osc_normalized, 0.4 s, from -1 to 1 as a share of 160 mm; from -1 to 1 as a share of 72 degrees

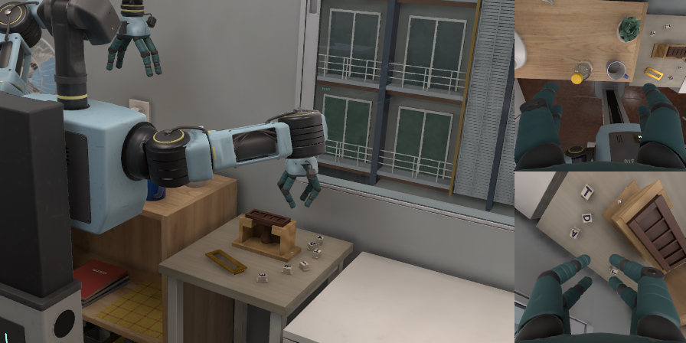R 567 -292 121, 7 6 -100, -69 73 0, 25, tips 19 -21 131, 19 20 131, -19 20 131, -19 -20 131. L 422 140 445, 0 0 -100, 0 -100 0, 112, tips 19 66 131, 19 -66 131, -19 -66 131, -19 66 131. Base. Camera -893 -943 753, 83 44 -33, 48 -88 4

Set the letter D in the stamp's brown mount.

[-0.104, -0.113, -0.008, 0.028, -0.011, 0.497, 0.55, 0.000, 0.000, 0.000, 0.000, 0.000, 0.000, 0.000, 0.000, 0.000, 0.000, 0.000, 0.000, 0.000, 0.000, 0.000, 0.000, 0.000, 0.000, -1.00, 0.000, 0.000, 0.000, 0.000, 0.000, 0.000, 0.000, 0.000, 0.000, 0.000, 0.000, 0.000, 0.000, 0.000, 0.000]
